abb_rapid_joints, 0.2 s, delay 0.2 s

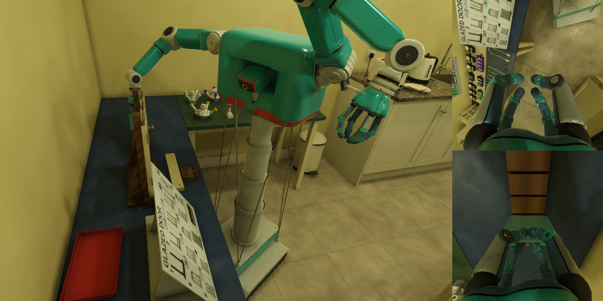R joints 2 87 -42 81 95 -50 65, 263 -651 898, 0 2 -100, 26 -96 -2, 5, tips 0 -8 124, 8 0 123, 0 10 123, -11 0 123. L joints 141 16 117 134 -112 -73 -75, 274 442 1261, 30 -15 -94, -81 -56 -16, 19, tips 0 16 123, 17 0 123, 0 -16 123, -17 0 123. Torso joints 612. Base. Camera 940 606 1585, -63 -55 -55, -69 72 7
T_ROB_R: MoveAbsJ [1.7,87.0,-41.6,81.1,94.9,-49.9,65.4], vmax, fine, tool0;
T_ROB_R: g_MoveTo 4.8;
T_ROB_R: Set_thumb [0.0,-7.8,123.5];
T_ROB_R: Set_index [8.4,0.0,123.2];
T_ROB_R: Set_middle [0.0,10.4,123.3];
T_ROB_R: Set_ring [-10.6,0.0,123.3];
T_ROB_L: MoveAbsJ [141.1,15.5,117.2,134.4,-112.2,-72.6,-75.3], vmax, fine, tool0;
T_ROB_L: g_MoveTo 19.4;
T_ROB_L: Set_thumb [0.0,16.4,122.9];
T_ROB_L: Set_index [16.8,0.0,123.1];
T_ROB_L: Set_middle [0.0,-16.4,122.9];
T_ROB_L: Set_ring [-16.8,0.0,123.0];
Set_torso [612.0];
Set_base [0.0,0.0,0.0];

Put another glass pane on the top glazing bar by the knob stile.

T_ROB_R: MoveAbsJ [0.6,90.1,-41.0,85.4,95.4,-49.5,68.0], vmax, fine, tool0;
T_ROB_R: g_MoveTo 0.0;
T_ROB_R: Set_thumb [0.0,0.2,119.4];
T_ROB_R: Set_index [0.3,0.0,118.7];
T_ROB_R: Set_middle [0.0,0.8,118.3];
T_ROB_R: Set_ring [-1.3,0.0,118.6];
T_ROB_L: MoveAbsJ [141.1,15.7,117.2,134.4,-112.2,-72.6,-75.3], vmax, fine, tool0;
T_ROB_L: g_MoveTo 19.3;
T_ROB_L: Set_thumb [0.0,16.1,122.8];
T_ROB_L: Set_index [17.6,0.0,123.1];
T_ROB_L: Set_middle [0.0,-17.1,123.4];
T_ROB_L: Set_ring [-17.0,0.0,123.0];
